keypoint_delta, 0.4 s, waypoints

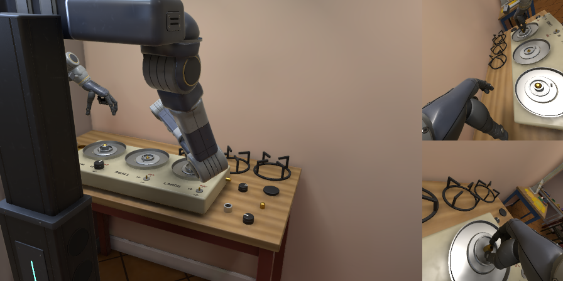R -42 526 1099, 0 100 0, 99 0 11, 7, tips 16 31 125, 16 62 125, 7 45 63, -11 43 55, -22 42 51. L -461 431 1365, 0 100 0, -99 0 -15, 93, tips 15 7 124, 24 -101 125, 6 -101 126, -10 -40 66, -21 -39 59. Base. Camera 637, 1 37 93, 100 -3 0

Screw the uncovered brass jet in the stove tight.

R501501500503500480496500517t500497500i500503500m500500502r500500501l501499501 L501500501498500499498501498t500500500i500500500m500500500r500500500l500500499 B501500500
